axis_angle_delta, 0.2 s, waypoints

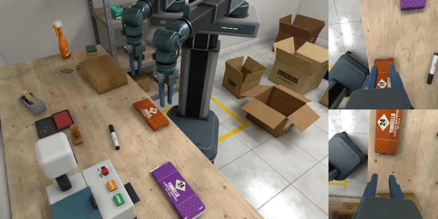R 550 -238 166, -2 -2 -100, 70 -71 0, 22. L 734 -61 166, 2 2 -100, 71 -70 0, 22. Camera 1375 73 692, -74 -16 -65, -22 98 1

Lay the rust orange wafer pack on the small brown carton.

right position: 0.1 0.0 -2.8; rotation: -0.76 0.65 0.03 0.1
left position: 0.0 0.0 -2.8; rotation: 0.67 -0.74 -0.01 0.1
